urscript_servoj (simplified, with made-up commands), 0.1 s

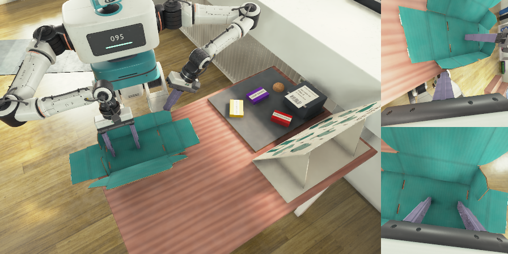R joints 78 32 -82 118 66 -94 82, 434 -88 757, 27 1 -96, 3 -100 0, 85. L joints 87 72 -97 138 98 -52 62, 307 117 778, 2 -58 -82, 2 -82 58, 0. Torso joints 206. Base. Camera 1029 -5 1608, -57 18 -80, 33 94 -3
right: servoj([1.3698, 0.5515, -1.4383, 2.0539, 1.1581, -1.6358, 1.4266])
right: rq_move(86)
left: servoj([1.5257, 1.2591, -1.6955, 2.4055, 1.7124, -0.9092, 1.0786])
left: rq_move(255)
set_torso([0.206])
set_base([0.000, 0.000, 0.0000])

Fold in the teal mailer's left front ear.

right: servoj([1.3575, 0.5541, -1.4494, 2.0445, 1.1494, -1.6229, 1.4184])
right: rq_move(85)
left: servoj([1.5218, 1.2069, -1.6850, 2.3365, 1.7459, -0.9212, 1.0482])
set_torso([0.205])
